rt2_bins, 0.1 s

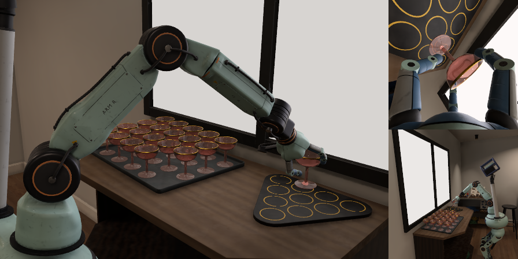R 648 -248 152, 70 0 -71, 71 -2 70, 79, tips 0 -32 147, 47 26 148, -48 27 148. Base. Camera -383 -818 581, 67 69 -28, 72 -70 2

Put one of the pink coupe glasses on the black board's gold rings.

0 138 113 125 128 128 119 140 128 128 128 128 128 128 128 128 128 128 128 128
